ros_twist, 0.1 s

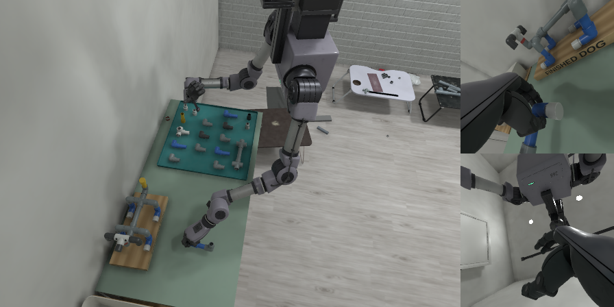R 464 -21 412, 37 80 47, -74 -5 67, 73, tips 15 3 124, 25 91 125, 5 91 125, -11 40 66, -27 38 59. L 502 548 81, 9 24 -97, -95 -26 -16, 26, tips 14 -28 123, 22 -68 127, 5 -71 127, -12 -43 55, -28 -41 50. Base. Camera 428 1021 1428, -9 -57 -82, -99 11 3

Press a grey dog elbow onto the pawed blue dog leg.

right_twist: {linear: {x: 0.000, y: 0.000, z: 0.000}, angular: {x: 0.00, y: 0.00, z: 0.00}}
right_gripper: {position: 0.073}
right_thumb: {thumb_x: 0.000, thumb_y: 0.000, thumb_z: 0.000}
right_index: {index_x: 0.000, index_y: 0.000, index_z: 0.000}
right_middle: {middle_x: 0.000, middle_y: 0.000, middle_z: 0.000}
right_ring: {ring_x: 0.000, ring_y: 0.000, ring_z: 0.000}
right_little: {little_x: 0.000, little_y: 0.000, little_z: 0.000}
left_twist: {linear: {x: 0.000, y: 0.000, z: 0.000}, angular: {x: 0.00, y: 0.00, z: 0.00}}
left_gripper: {position: 0.012}
left_thumb: {thumb_x: 0.000, thumb_y: 0.000, thumb_z: 0.000}
left_index: {index_x: 0.000, index_y: 0.000, index_z: 0.000}
left_middle: {middle_x: 0.000, middle_y: 0.000, middle_z: 0.000}
left_ring: {ring_x: 0.000, ring_y: 0.000, ring_z: 0.000}
left_little: {little_x: 0.000, little_y: 0.000, little_z: 0.000}
cmd_vel: {linear: {x: 0.001, y: 0.001}, angular: {z: -0.01}}
